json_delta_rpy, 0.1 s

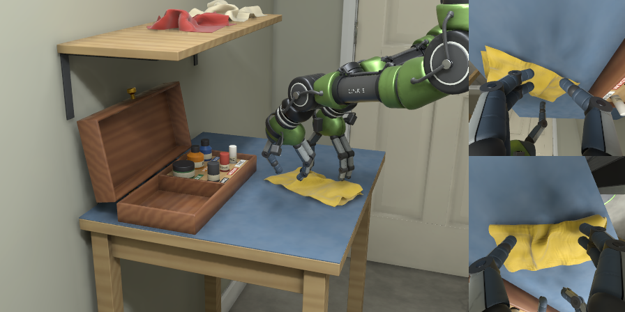R 305 -114 44, -2 1 -100, -82 57 2, 100, tips 0 -59 146, 12 58 147, -12 58 147. L 375 -4 68, -5 -34 -94, 99 -14 0, 40, tips 0 29 146, 12 -28 147, -12 -28 146. Base. Camera 92 1270 559, 30 -90 -33, -95 -31 0

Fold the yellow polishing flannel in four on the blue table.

{"right": {"position": {"x": 0.0, "y": 0.0, "z": -6.0}}}
